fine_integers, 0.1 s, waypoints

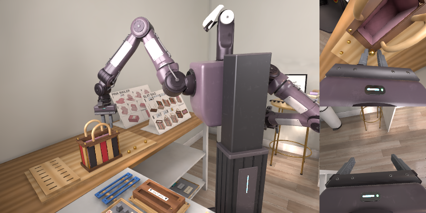R 322 -478 -5, 40 -55 -73, -81 -59 0, 110. L 262 563 171, 1 0 -100, 19 98 0, 26. Base. Camera -743 419 542, 95 -14 -27, -16 -98 -6
32241,-47763,-545,23580,-11998,9338,11000,26235,56311,17071,3040,31215,-20,2592,0,0,0

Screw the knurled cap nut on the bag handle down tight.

32217,-47728,-517,23626,-11969,9384,11000,26226,56302,17068,3083,31215,-14,0,55,55,4
